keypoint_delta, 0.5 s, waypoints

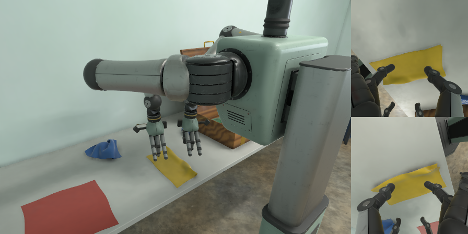R 67 576 972, -4 100 -4, 26 -3 -96, 65, tips 0 -42 145, 23 102 129, 0 40 146, -23 102 129. L -78 579 940, 6 100 -1, -24 3 97, 65, tips 0 42 145, 23 -103 129, 0 -40 147, -23 -103 129. Base. Camera 684, 1 41 91, 100 -2 0

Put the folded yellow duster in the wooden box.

R465556515475500488534500506t500500500m500500500r500501500 L524554480471500495531499513t500500500i500500500m500500500r500500500 B500500500
